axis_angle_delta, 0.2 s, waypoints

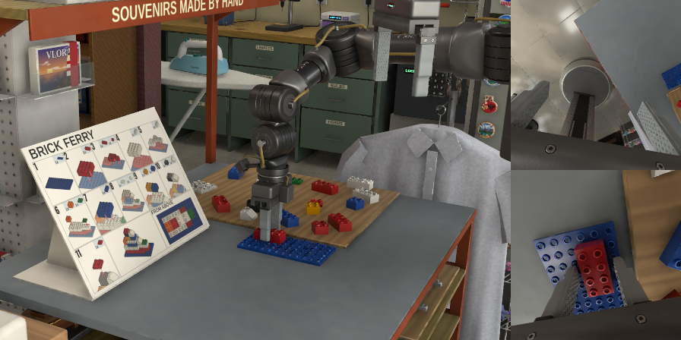R 479 -464 26, 0 0 -100, -70 -72 0, 43. L 457 5 447, 0 0 -100, 0 -100 0, 110. Base. Camera 992 965 639, -30 -91 -30, -95 31 3

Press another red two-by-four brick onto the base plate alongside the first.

right position: 0.0 0.0 0.0; rotation: 0.68 0.73 0.09 0.1
left position: 0.0 0.0 0.0
base: 0.0 0.0 0.0
